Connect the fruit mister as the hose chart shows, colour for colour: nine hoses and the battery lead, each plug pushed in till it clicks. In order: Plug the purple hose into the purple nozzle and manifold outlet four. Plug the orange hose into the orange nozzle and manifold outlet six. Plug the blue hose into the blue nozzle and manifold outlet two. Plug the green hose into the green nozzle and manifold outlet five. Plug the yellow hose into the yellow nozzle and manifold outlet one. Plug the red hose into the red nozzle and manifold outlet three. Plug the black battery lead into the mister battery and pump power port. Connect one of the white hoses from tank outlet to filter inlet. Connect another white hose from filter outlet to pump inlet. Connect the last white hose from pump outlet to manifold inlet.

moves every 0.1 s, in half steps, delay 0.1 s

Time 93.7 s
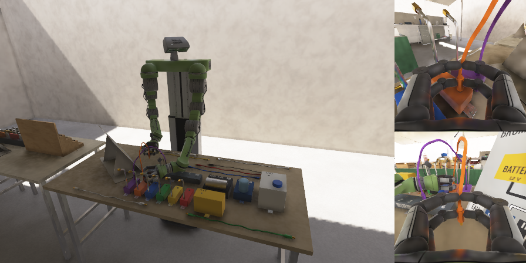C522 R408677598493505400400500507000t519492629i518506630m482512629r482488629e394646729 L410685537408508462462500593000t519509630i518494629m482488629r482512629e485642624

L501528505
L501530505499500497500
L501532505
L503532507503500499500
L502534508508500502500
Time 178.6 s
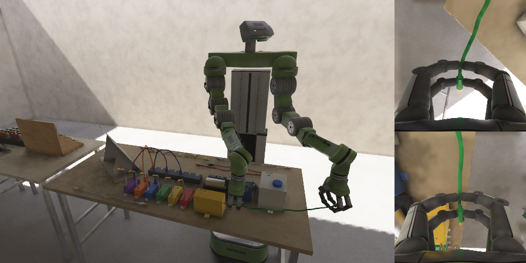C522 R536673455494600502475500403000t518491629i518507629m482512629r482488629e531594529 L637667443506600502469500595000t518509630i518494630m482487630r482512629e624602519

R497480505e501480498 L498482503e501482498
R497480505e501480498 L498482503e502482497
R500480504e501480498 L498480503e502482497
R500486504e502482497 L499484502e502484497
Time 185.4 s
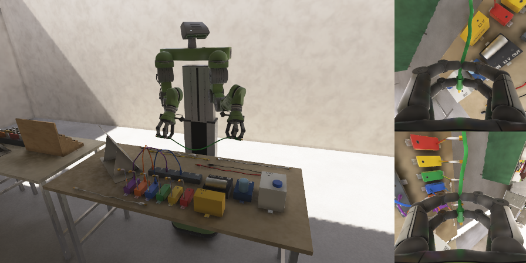C522 R450619524476582448474443422000t519492629i518507630m482512629r482488629e449600625 L542619515488585448464545582000t518509630i518494630m482487630r482512629e537599616

R499504502 L499504502
R498518503e501518498 L498516503e501518498
R498532503e501534498 L498532503e501534498
R498538503e499542497 L498538503e499542497
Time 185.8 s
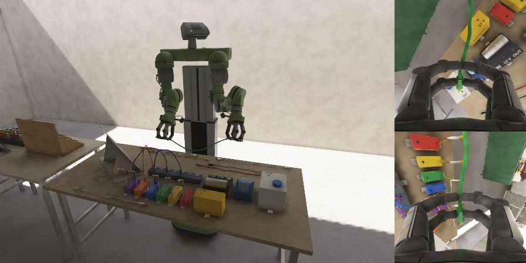C522 R450623524476582448474443422000t519492629i518507630m482512629r482488629e449603625 L542623515488585448464545582000t518509630i518494630m482487630r482512629e537602616

R499528502e499532497 L498528503e499534497
R498514503e501518498 L498514503
R500502504
hold
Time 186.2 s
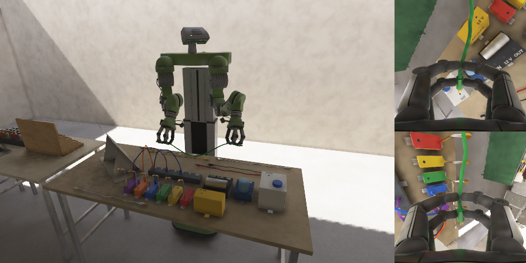C522 R450627524476582448474443422000t519492629i518507630m482512629r482488629e449608625 L542627515488585448464545582000t518509630i518494630m482487630r482512629e537607616

L500498504
hold
hold
R495496520496504495500 L497486520
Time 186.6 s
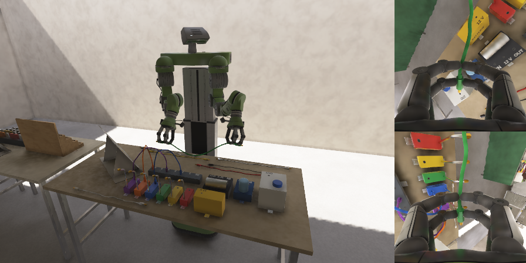C522 R450627524476582448474443422000t519492629i518507630m482512629r482488629e449608625 L542627515488585448464545582000t518509630i518494630m482487630r482512629e537607616

R488494542491508488500e495506516 L496470537e498506515
R482496564485512482500 L491454560500502504500
R479500581479516478500 L483448574501506510500
R473510594471522471500 L463446580503512523500
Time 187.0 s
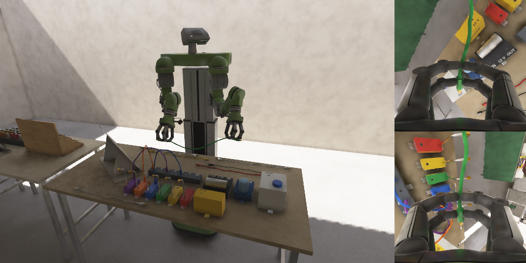C522 R447627535481579442461440430000t519492629i518507630m482512629r482488629e445614638 L540619525485584448464544582000t518509630i518494630m482487630r482512629e537609621

R466520599466528468500 L441460574503518534500
R456532600461530467500 L423488546499524544500
R451542596459530468500 L412516514497526552500i500527478
R449550595456528469500 L402540487495526558500
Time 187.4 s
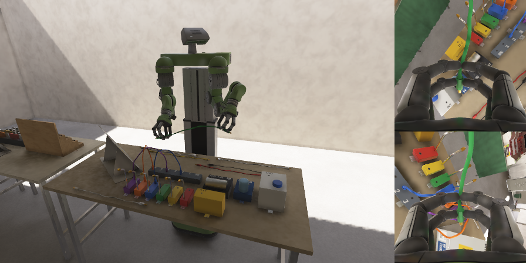C522 R439632555485565426435437458000t519492629i518507630m482512629r482488629e438626669 L525616535454575451465535587000t518509630i518494630m482487630r482512629e536612626

R455554597455526470500 L398554475491524560500
R465558596453520469500 L396568474491518558500
R477560591451514468500 L399580481491514553500
R493564585451508465500 L408594493493508550500
